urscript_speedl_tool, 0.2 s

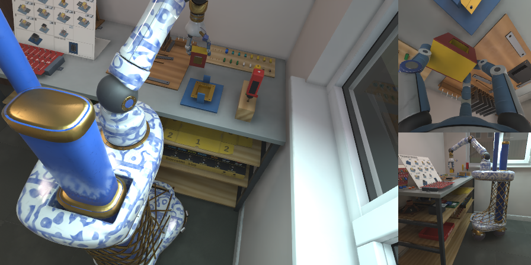R 40 632 990, -1 100 1, -100 -1 6, 61, tips 0 -74 149, 15 15 148, -15 14 147. Base. Camera 1628, 8 78 62, 99 -10 0

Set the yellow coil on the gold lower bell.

speedl(in_tool([0.068, -0.045, -0.028, 0.01, 0.09, 0.99]), a=5)
rq_move(173)
set_thumb([0.000, 0.000, 0.000])
set_index([0.000, 0.000, 0.000])
set_middle([0.000, 0.000, 0.000])
set_base([0.000, 0.000, 0.00])
